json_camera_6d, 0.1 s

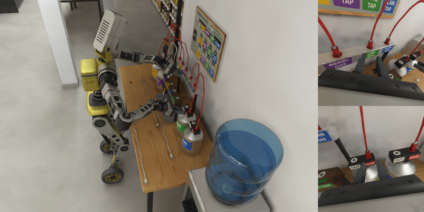R 153 34 1581, 91 20 36, 18 60 -78, 29. L 167 -235 1738, 86 52 2, -37 64 -68, 29. Base. Camera 1321, 4 -74 -67
{"right": {"position": [0.153, 0.034, 1.581], "rotation": [0.375, -0.773, -0.511, 0.177, 0.601, -0.779], "gripper": 0.029}, "left": {"position": [0.167, -0.235, 1.738], "rotation": [0.361, -0.571, -0.738, -0.369, 0.639, -0.675], "gripper": 0.029}, "base": [0.000, 0.000, 0.000]}

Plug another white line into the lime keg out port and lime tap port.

{"right": {"position": [0.144, 0.049, 1.576], "rotation": [0.422, -0.820, -0.386, 0.282, 0.523, -0.804], "gripper": 0.029}, "left": {"position": [0.144, -0.229, 1.748], "rotation": [0.413, -0.474, -0.778, -0.431, 0.651, -0.625], "gripper": 0.029}, "base": [0.000, 0.000, 0.000]}
